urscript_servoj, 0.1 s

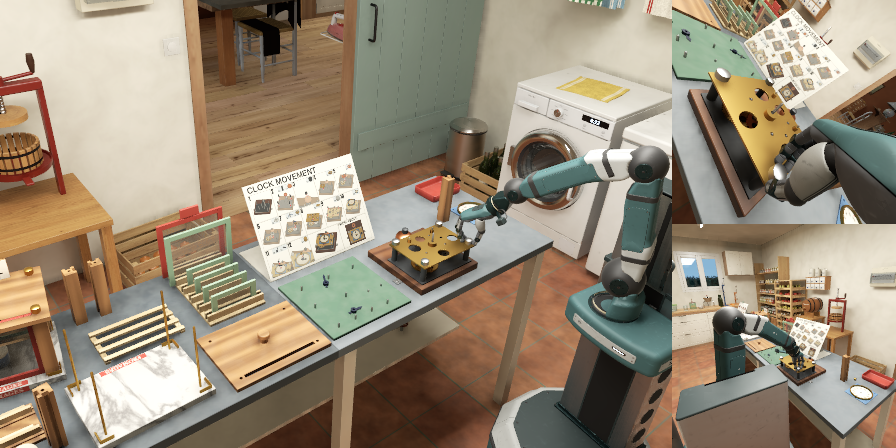R joints 65 -1 127 17 -4, 262 -406 108, -3 -2 -100, 47 -88 0, 22, tips 16 27 125, 21 65 125, 4 64 126. Torso joints 471. Base. Camera 1505 780 1186, -45 -72 -53, -86 52 3
servoj([1.1385, -0.0187, 2.2196, 0.2896, -0.0681])
rq_move(197)
set_thumb([0.016, 0.027, 0.125])
set_index([0.021, 0.065, 0.125])
set_middle([0.004, 0.064, 0.126])
set_torso([0.471])
set_base([0.000, 0.000, 0.0000])

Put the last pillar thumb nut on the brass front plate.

servoj([1.1391, -0.0176, 2.2195, 0.2886, -0.0683])
rq_move(166)
set_thumb([0.016, 0.021, 0.125])
set_index([0.021, 0.072, 0.125])
set_middle([0.004, 0.072, 0.126])
